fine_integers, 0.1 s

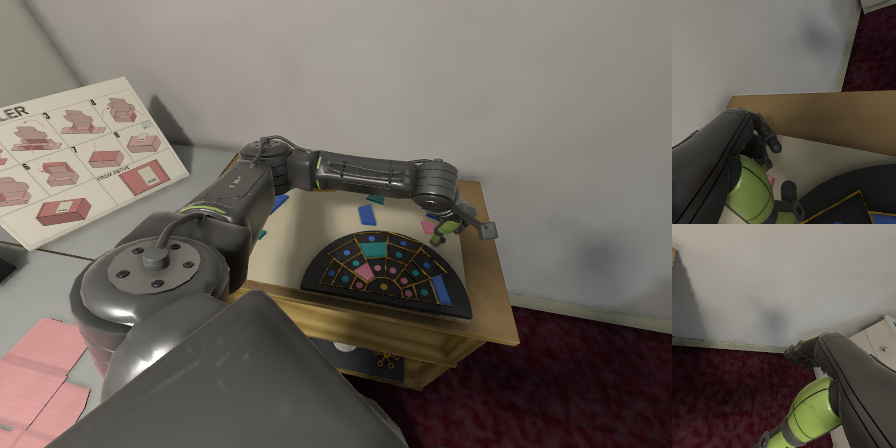R 520 -206 257, 0 0 -100, 100 0 0, 96, tips 15 -12 123, 21 106 124, 4 106 125, -13 107 122, -28 104 102. L 521 128 65, 0 0 -100, -97 23 0, 20, tips 17 -22 106, 17 -72 108, 6 -43 74, -10 -41 65, -21 -40 59. Base. Head 44 49. Camera 78 55 537, 47 46 -75, 70 -72 0
52028,-20588,25653,-22200,-22205,26,9600,1494,-1202,12307,2111,10563,12425,394,10632,12533,-1255,10667,12163,-2815,10435,10223,52052,12839,6534,-19436,24677,-24,2037,1661,-2230,10638,1660,-7184,10784,631,-4348,7395,-987,-4093,6476,-2141,-3990,5857,0,0,0,7737,8516

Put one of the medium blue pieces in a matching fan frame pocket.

52009,-20592,25642,-22202,-22209,13,9600,1492,-1200,12307,2113,10562,12425,393,10631,12533,-1256,10665,12164,-2816,10434,10224,57651,15551,6108,-22497,21941,-19,2005,1655,-2226,10637,1656,-7225,10711,633,-4344,7324,-987,-3993,6571,-2129,-3941,5907,4,-7,-1,7733,8516
